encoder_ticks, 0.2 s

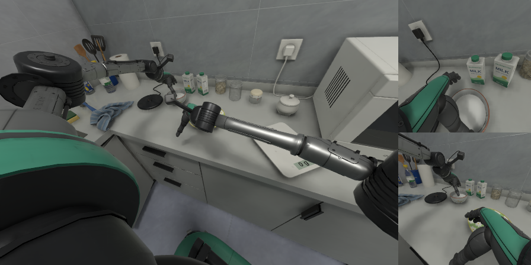R joints 89 -13 -93 76 -140 42 -84, 423 366 891, -17 60 -79, 91 39 10, 96, tips 15 -12 123, 21 106 124, 4 106 125, -13 107 122, -28 104 102. L joints -55 115 41 59 111 -31 37, 634 588 881, 24 -27 -93, -74 -67 0, 96, tips 15 31 112, 21 -124 112, 4 -124 113, -13 -125 109, -29 -120 89. Torso joints 195. Camera 151 50 1242, 53 45 -72, 56 -82 -11
3056,1904,988,2918,459,2524,1095,96,15,-12,123,21,106,124,4,106,125,-13,107,122,-28,104,102,1421,3353,2509,2722,3307,1699,2470,96,15,31,112,21,-124,112,4,-124,113,-13,-125,109,-29,-120,89,195

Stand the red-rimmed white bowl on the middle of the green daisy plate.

3056,1905,988,2918,459,2524,1095,96,15,-12,123,21,106,124,4,106,125,-13,107,122,-28,104,102,1422,3351,2506,2728,3302,1702,2476,96,15,31,112,21,-124,112,4,-124,113,-13,-125,109,-29,-120,89,195
